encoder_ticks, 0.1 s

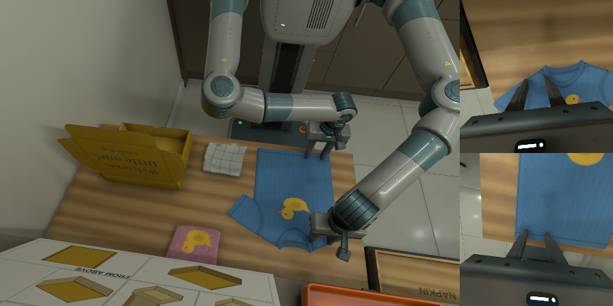R joints 76 2 -99 103 -106 84 -79, 447 109 15, 0 -1 -100, 2 -100 1, 44. L joints 84 15 -105 59 -87 73 -134, 747 116 18, 0 0 -100, 2 -100 0, 44. Torso joints 697. Base. Camera 979 -135 835, -52 -6 -85, -13 99 1
2908,2072,921,3215,839,3008,1151,44,3001,2216,855,2720,1056,2874,524,44,697,0,0,2048

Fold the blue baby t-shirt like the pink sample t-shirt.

2906,2072,919,3213,838,3007,1150,44,2995,2215,854,2718,1054,2869,524,44,697,0,0,2048
